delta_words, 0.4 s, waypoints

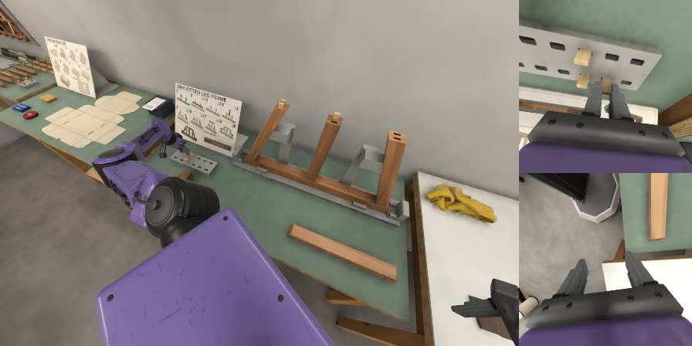R 418 462 -57, -23 97 -12, 38 20 90, 68. L -407 690 655, 15 94 32, -91 0 42, 18. Base. Head 52 54. Camera 744, 0 81 59, 100 0 0

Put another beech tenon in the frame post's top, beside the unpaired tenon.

R near 1 L right 94 up 106 near 33 tipnear 2 cw 4 tipright 5 close 18 B500500500
